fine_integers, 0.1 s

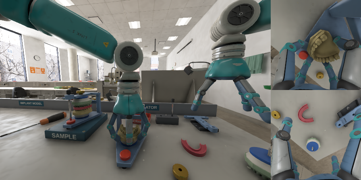R 394 -259 128, 0 0 -100, -7 -100 0, 126, tips 0 -73 123, 95 0 109, 0 72 124, -89 0 114. L 410 -6 42, 0 -1 -100, 100 2 0, 55, tips 0 53 123, 30 0 122, 0 -15 122, -29 0 122. Base. Camera 169 -6 202, 99 -7 -11, -7 -100 0
39372,-25904,12828,-31352,1088,-11,12610,0,-7274,12334,9475,0,10936,0,7214,12358,-8937,0,11440,40977,-616,4217,21913,22383,-85,5484,0,5328,12281,2991,0,12216,0,-1495,12231,-2893,0,12194,0,0,0

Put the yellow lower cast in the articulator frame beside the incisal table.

39404,-25910,12814,-31352,1088,-6,12610,0,-7224,12327,9618,0,10866,0,7279,12331,-9291,0,11116,41041,-629,4160,21911,22384,-123,4001,0,4278,12231,1791,-150,11866,150,-495,11781,-1993,-150,11944,-8,0,0
